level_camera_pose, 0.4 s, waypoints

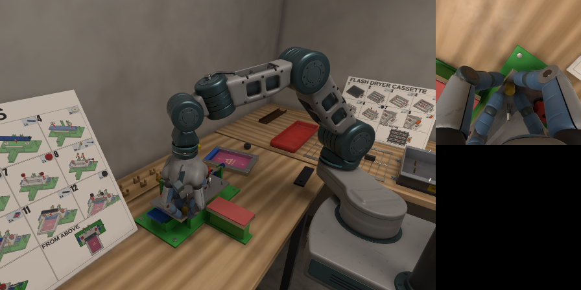R -61 461 560, 0 100 0, -68 0 73, 29, tips 0 -23 157, 24 0 157, 0 25 157, -23 0 157. Base. Camera 551, 2 44 90, 100 -5 0
R485615390500600500432500573029t500500500i500500500m500500500r500500500 B500500500

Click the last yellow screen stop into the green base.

R485605398500600500432500573027t500499500m500499500r499500501
